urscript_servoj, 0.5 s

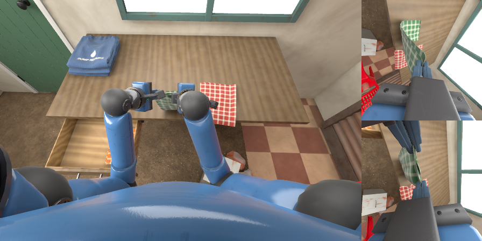R joints -39 12 137 -18 -105 -67, 477 18 1101, 69 18 -70, 71 1 71, 3. L joints -7 3 146 14 -102 98, 481 116 1095, 67 -32 -67, 71 1 71, 6. Torso joints 688. Base. Camera 95 3 1595, 47 2 -88, 4 -100 0
servoj([-0.6738, 0.2100, 2.3834, -0.3063, -1.8251, -1.1762]) # right
rq_move(248) # right
servoj([-0.1178, 0.0549, 2.5444, 0.2424, -1.7814, 1.7176]) # left
rq_move(239) # left
set_torso([0.688])
set_base([0.000, 0.000, 0.0000])

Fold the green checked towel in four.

servoj([-0.6750, 0.2012, 2.3786, -0.3063, -1.8127, -1.1711]) # right
rq_move(255) # right
servoj([-0.1184, 0.0431, 2.5416, 0.2411, -1.7670, 1.7140]) # left
rq_move(250) # left
set_torso([0.702])
